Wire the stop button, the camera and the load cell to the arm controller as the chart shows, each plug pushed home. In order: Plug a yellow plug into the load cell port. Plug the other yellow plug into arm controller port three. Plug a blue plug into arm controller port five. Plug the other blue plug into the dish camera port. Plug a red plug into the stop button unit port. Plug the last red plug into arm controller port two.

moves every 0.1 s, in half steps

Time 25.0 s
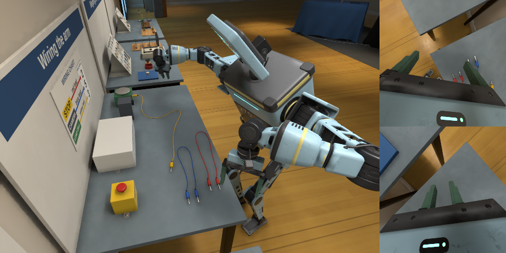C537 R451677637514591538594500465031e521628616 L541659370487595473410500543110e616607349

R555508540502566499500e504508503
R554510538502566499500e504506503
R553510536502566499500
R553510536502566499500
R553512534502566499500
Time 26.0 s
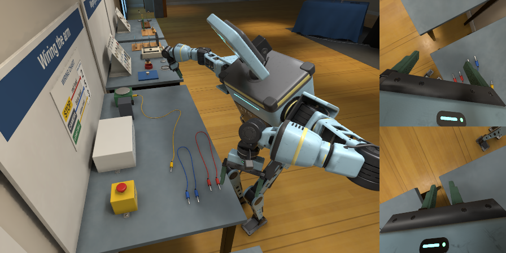C537 R477685656542591502504500400031e522630616 L541659370487595473410500543110e616607349

R528532520500544500500
R515528513500528500500
R504518505500516500500
R503508501
hold
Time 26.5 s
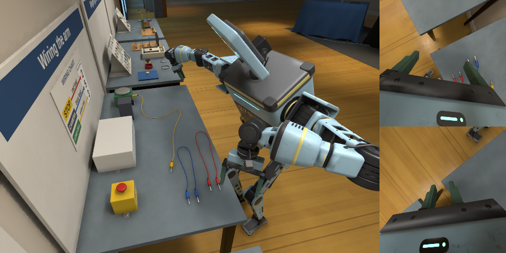C537 R481691659541591491480500402031e518631615 L541659370487595473410500543110e616607349

R500500500
hold
hold
B498498503
B496493509
B493486517
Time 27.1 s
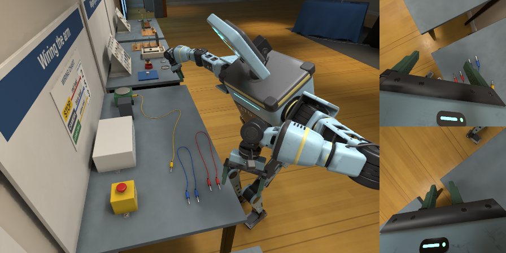C537 R478691658541591492482500402031e517631615 L543659371488596473409500541110e618607351

B490481524
R499504503500500500500 B487476529
B485472534
B484469539
B482466542
